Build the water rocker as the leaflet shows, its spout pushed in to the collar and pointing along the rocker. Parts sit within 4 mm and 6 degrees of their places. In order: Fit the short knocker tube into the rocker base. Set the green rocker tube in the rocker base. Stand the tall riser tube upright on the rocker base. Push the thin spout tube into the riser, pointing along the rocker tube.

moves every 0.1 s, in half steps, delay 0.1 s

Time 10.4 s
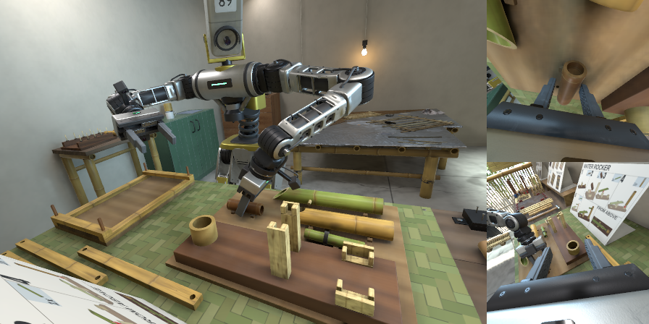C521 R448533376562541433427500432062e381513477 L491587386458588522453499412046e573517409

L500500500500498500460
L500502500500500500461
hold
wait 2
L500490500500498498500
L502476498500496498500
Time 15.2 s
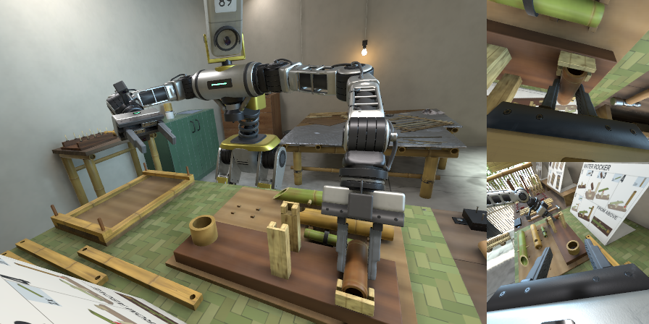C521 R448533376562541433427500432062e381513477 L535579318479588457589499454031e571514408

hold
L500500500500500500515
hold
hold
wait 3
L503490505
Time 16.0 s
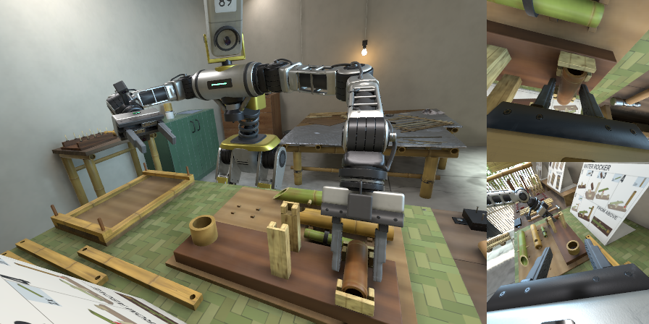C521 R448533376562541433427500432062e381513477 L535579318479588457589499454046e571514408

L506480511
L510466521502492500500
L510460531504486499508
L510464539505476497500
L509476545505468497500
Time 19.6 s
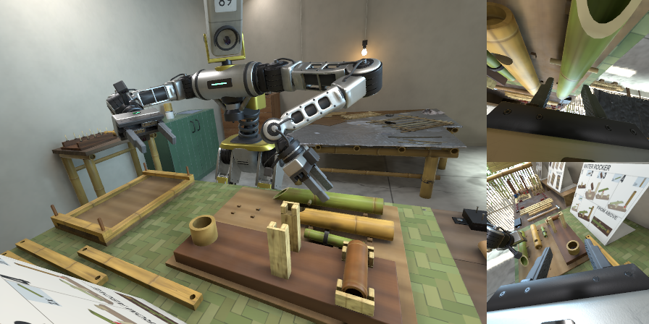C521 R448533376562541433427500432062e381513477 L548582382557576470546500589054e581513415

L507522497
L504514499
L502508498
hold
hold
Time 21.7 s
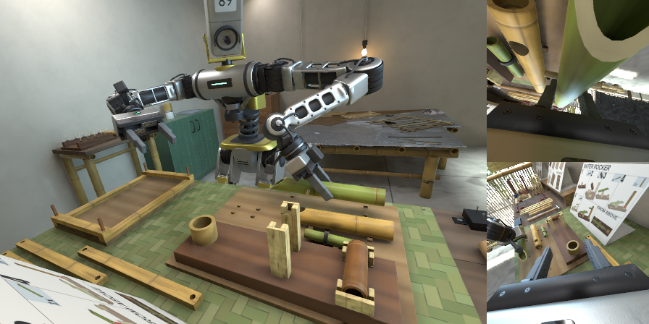C521 R448533376562541433427500432062e381513477 L546573374553579470546502589039e582511415

L459434424501500513500
L458438419501502513500e466480470
L457442415499502512500
L457446413499500512500
L456454413501500513500
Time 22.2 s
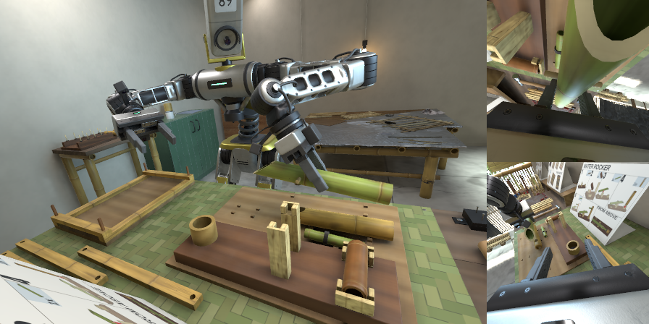C521 R448533376562541433427500432062e381513477 L534557352543585471546506589039e571507407

L454460410502502511500
L454474410500502510500
L454490410498500510500
L463520424e428502474
L473540445
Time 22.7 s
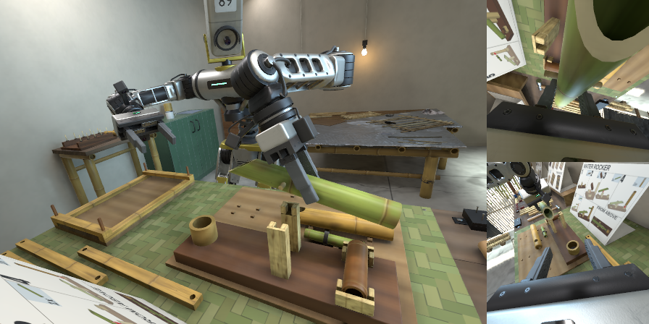C521 R448533376562541433427500432062e381513477 L523553330536589473545509589039e552506398

L486542470498502500500
L494532489
L501518496
hold
hold
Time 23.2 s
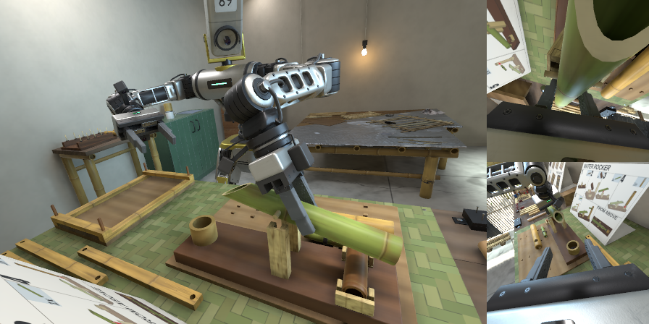C521 R448533376562541433427500432062e381513477 L521560325536589472546510588039e547508397

hold
L500508500500500502500
L502514500499500504500
L503514503
L505510507
L501510506
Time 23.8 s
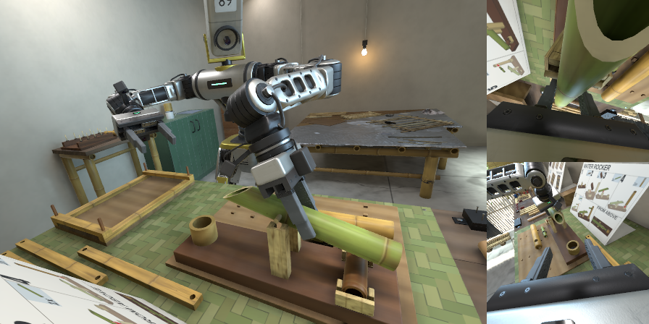C521 R448533376562541433427500432062e381513477 L521562326534590471546511588039e548509398

L500512502
L502516502507500495500
L502514502512500492500
L500514502514500493500
L500512502510500494500
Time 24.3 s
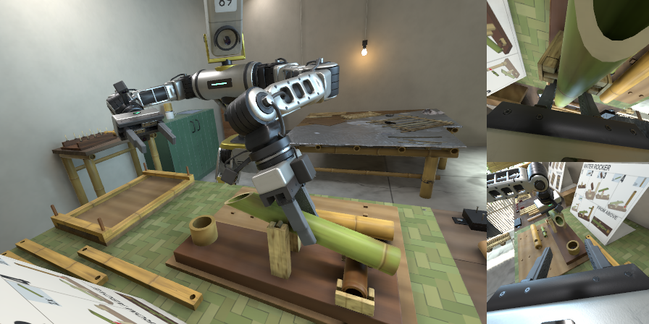C521 R448533376562541433427500432062e381513477 L522565326537590476546504589039e543511397

L500508502505500497500
hold
L500504500
hold
L500504500500500500515
hold
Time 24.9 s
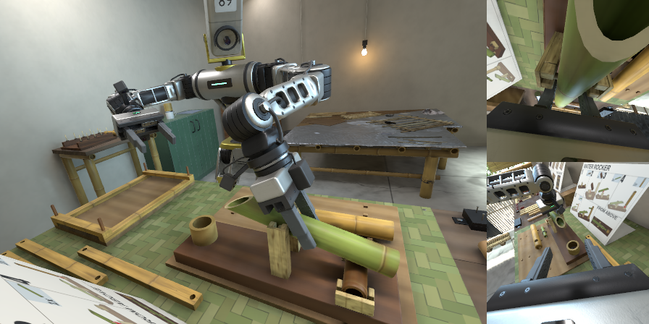C521 R448533376562541433427500432062e381513477 L522566327539590480546500589039e541511397

hold
hold
hold
hold
L496490501
L490476506
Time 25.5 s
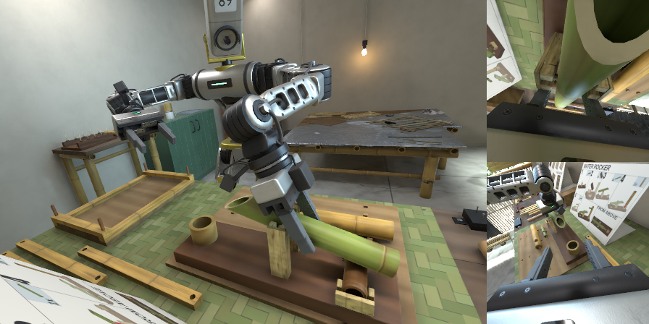C521 R448533376562541433427500432062e381513477 L521566327539590480546500589054e541511397

L485454513
L483440523
L487436542e534468503
L495448562
L501472582
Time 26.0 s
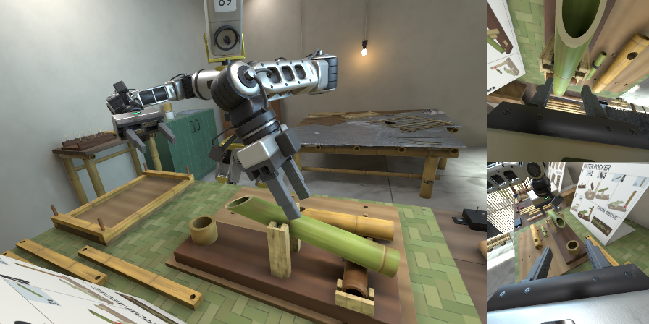C521 R448533376562541433427500432062e381513477 L518552336539590479546501589054e548505398

L502496595500500498500
L505520599
L507536598499498496500
L510552588499498496500e541514517
L512566576499500496500
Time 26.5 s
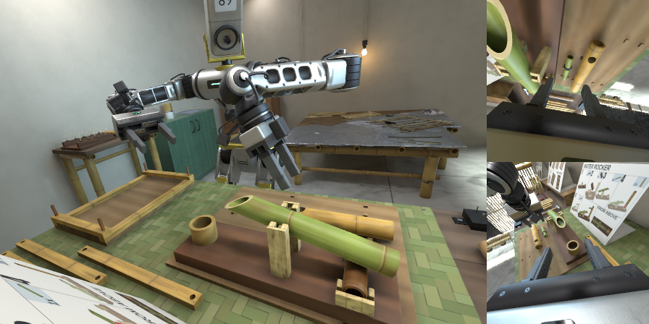C521 R448533376562541433427500432062e381513477 L519557360541588477546501589054e562508402

L514576556501500496500
L517578536501500496500
L515562517
L508542508
L503520503500500500500
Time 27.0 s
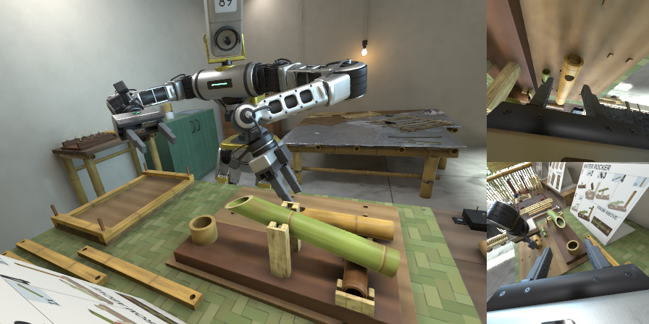C521 R448533376562541433427500432062e381513477 L523574369543587477546500589054e566513405

hold
hold
L500500500
L500504500
L505520497
L509536496498500498500
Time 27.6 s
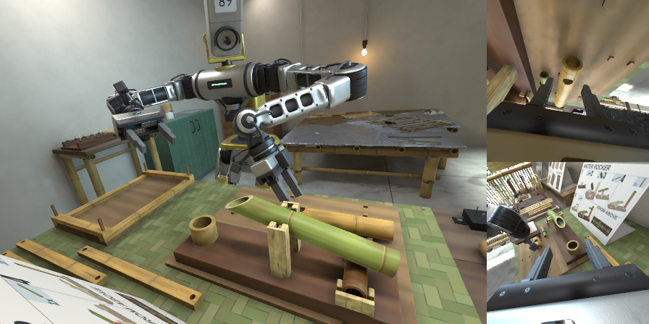C521 R448533376562541433427500432062e381513477 L523577369543587477546500589054e566514405

L511544496
L509540496
L507532495
L505524497
L502514498
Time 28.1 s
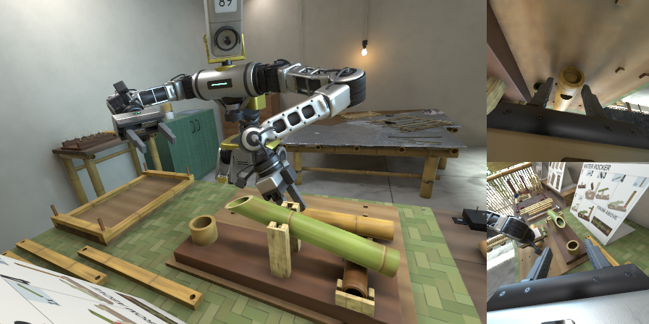C521 R448533376562541433427500432062e381513477 L526586368544586476546500589054e566517405

L502506500
L500502500
hold
L500500500500500500460
L500500500500500500460
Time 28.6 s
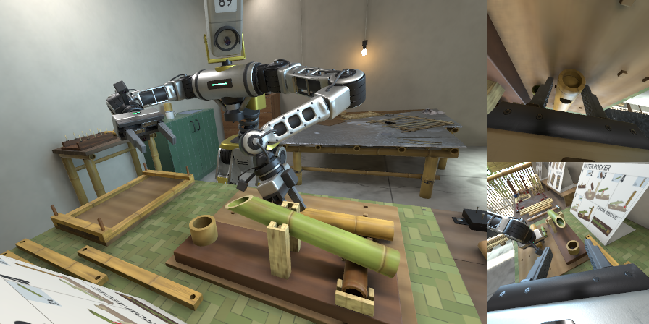C521 R448533376562541433427500432062e381513477 L526587368544586476546500589038e566518405

L500500500500498500462
Le498492498
hold
hold
hold
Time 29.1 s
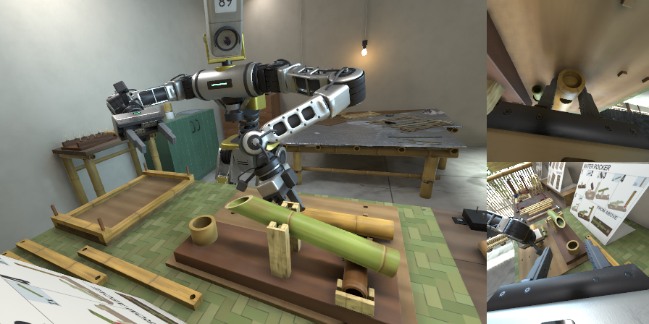C521 R448533376562541433427500432062e381513477 L526587368544586477545501589039e565517405

L500490500502502502500
L500476500503502505500
L496456501504500509500
L490440506507502516500
L486432509511502525500
L481432512514504530500
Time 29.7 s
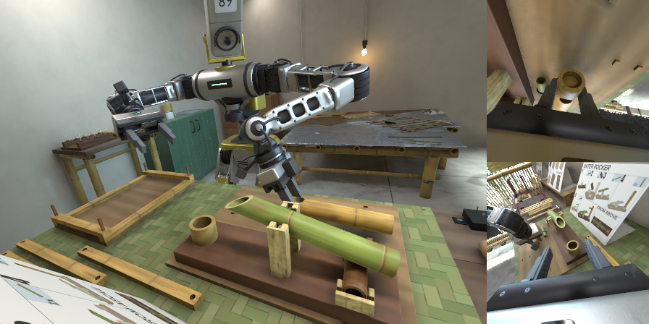C521 R448533376562541433427500432062e381513477 L525577369535591480547501588039e571512407

L474432517516504532500
L469434520515504534500
L466436523515504534500
L462436524515504534500
L458436524513504534500
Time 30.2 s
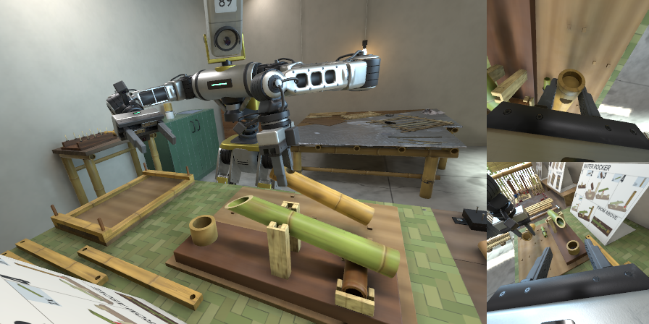C521 R448533376562541433427500432062e381513477 L517559374505600493549504587039e578508412

L454438523513504534500
L452440522513504534500
L451440518515504534500e500488498
L446442513515504534500e495490495
L443442508513504534500e489494494
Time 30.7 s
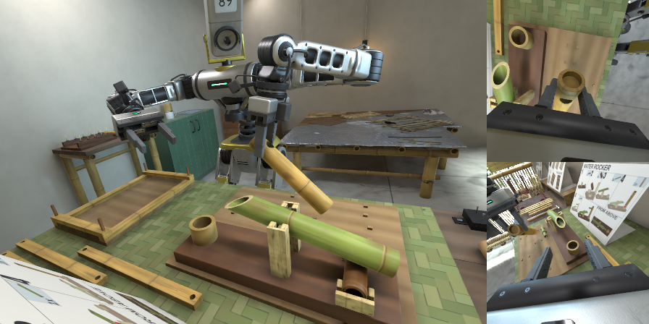C521 R448533376562541433427500432062e381513477 L504543379473596507551508586039e579505412

L443446500513504534500e484498490
L441446491513504534500e479498485
L440448483513504534500
L442452475513502536500
L444458465513502536500
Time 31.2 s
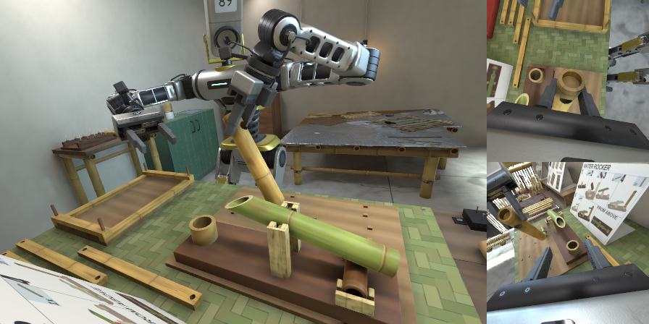C521 R448533376562541433427500432062e381513477 L489528378446582520551513585039e573505408

L445462459511502535500
L447470454511504533500
L451478451511502533500
L461496455510502531500
L469510463509502524500
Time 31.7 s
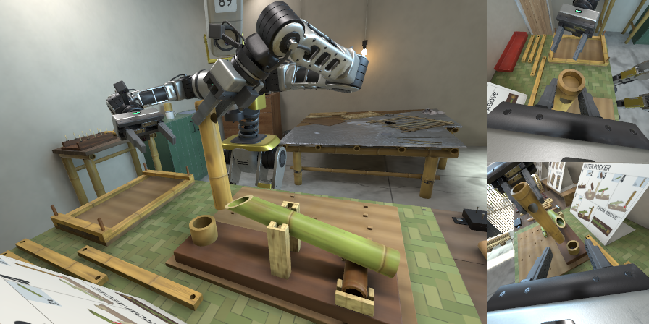C521 R448533376562541433427500432062e381513477 L475520366424558530548519586039e561509402

L480516477505500515500
L490514490503500507500
L498508498
hold
hold
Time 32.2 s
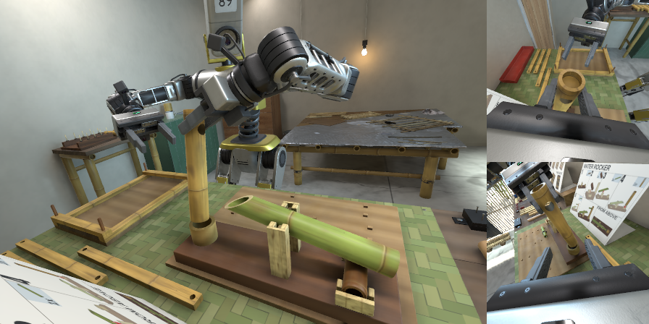C521 R448533376562541433427500432062e381513477 L471524362419549532547520586039e558512401

hold
L500510500500498502500
L502518502
L505514507500498502500
L506504510500498500500
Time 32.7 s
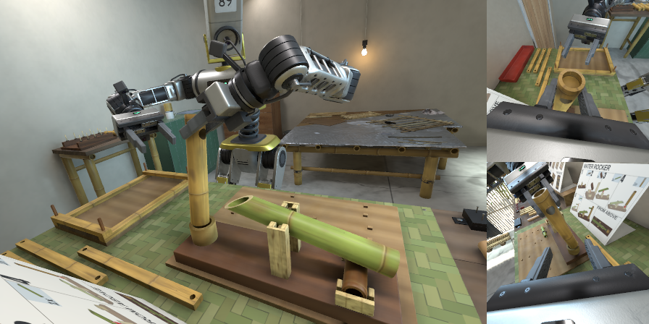C521 R448533376562541433427500432062e381513477 L471526362418548531545521587039e560514402

L498502500505500495500
L489504483514502493500
L484506470521502490500
L482508468521500490500
L484512472519498490500
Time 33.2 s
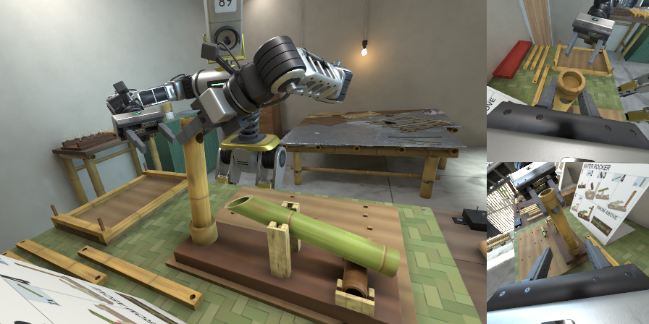C521 R448533376562541433427500432062e381513477 L469527358421549537547508588039e549512398

L487516477514498493500
L493526486507500495500
L497530495
L500530500e502506500
L500522500
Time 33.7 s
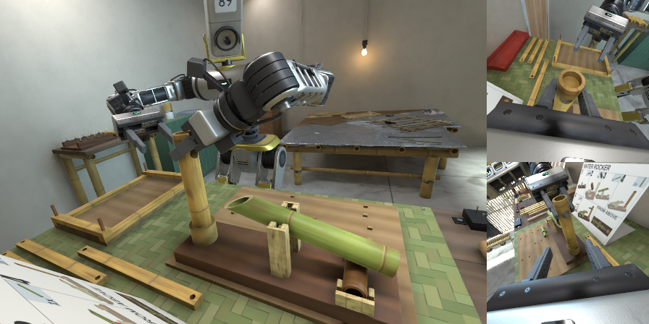C521 R448533376562541433427500432062e381513477 L467534355423550540547501588039e542513397

L500512500
hold
hold
L500502500500500500515
hold
hold
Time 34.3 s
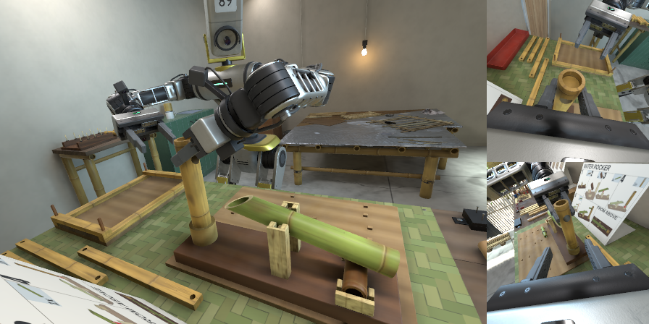C521 R448533376562541433427500432062e381513477 L467536355423550540547501588054e542513397

hold
hold
hold
hold
hold
